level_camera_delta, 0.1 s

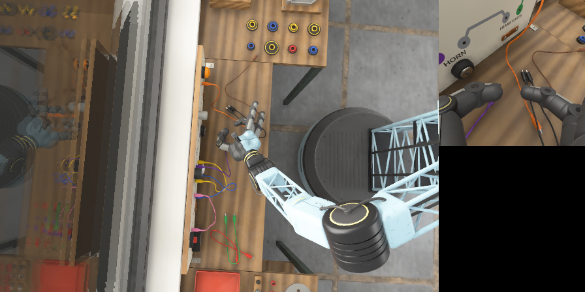R 51 1380 196, -37 64 67, 82 -12 56, 25, tips 0 -25 158, 30 122 160, 0 23 160, -30 125 157. Base. Camera 1467, 1 100 9, 100 -1 0

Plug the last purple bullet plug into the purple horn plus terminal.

R500507499497515498499t500500500i500504496m500501500r500500500 B500500500
